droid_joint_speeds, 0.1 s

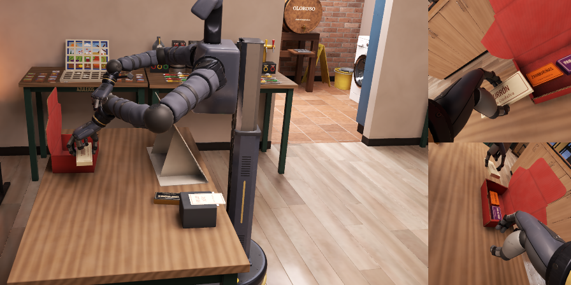R joints 73 56 -82 106 89 -51 -16, 514 -162 151, 0 0 -100, 46 89 0, 41, tips 15 19 124, 24 74 125, 6 75 125, -10 40 66, -21 39 60. L joints 64 58 -80 116 37 -69 80, 535 227 118, 3 -10 -99, -98 -20 0, 53, tips 15 -15 124, 24 -82 125, 7 -83 125, -10 -41 57, -21 -41 52. Torso joints 682. Base. Camera 197 1906 790, -9 -93 -35, -100 7 5

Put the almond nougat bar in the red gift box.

[-0.01, 0.14, 0.03, 0.03, 0.10, -0.01, -0.13, 0.58, 0.000, 0.000, 0.000, 0.000, 0.000, 0.000, 0.000, 0.000, 0.000, 0.000, 0.000, 0.000, 0.000, 0.000, 0.000, 0.35, -0.84, -0.23, -0.35, -0.07, -0.38, 0.15, 0.61, 0.000, 0.000, 0.000, 0.000, 0.000, 0.000, 0.000, 0.000, 0.000, 0.000, 0.000, 0.000, 0.000, 0.000, 0.000, -0.006, 0.000, 0.000, 0.00]
